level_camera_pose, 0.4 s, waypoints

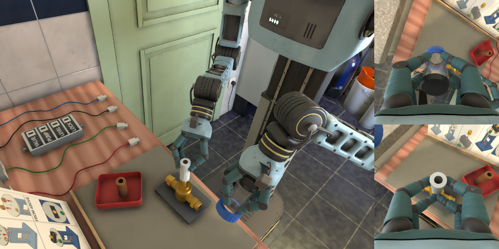R 35 536 411, -22 67 -71, -95 0 30, 18, tips 19 -15 130, 19 20 131, -19 5 126, -19 -5 126. L 136 467 274, -36 91 -23, -87 -23 45, 15, tips 19 14 131, 19 -17 130, -19 -19 131, -19 17 130. Base. Camera 688, 4 68 73, 100 -7 0
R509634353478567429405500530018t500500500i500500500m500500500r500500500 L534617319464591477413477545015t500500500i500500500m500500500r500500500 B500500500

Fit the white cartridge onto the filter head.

R508634353478567429405500530003t500528485i500455469m500474480r500526480 L534617319464591477413477545000t499491497i503512495m503515494r503487495
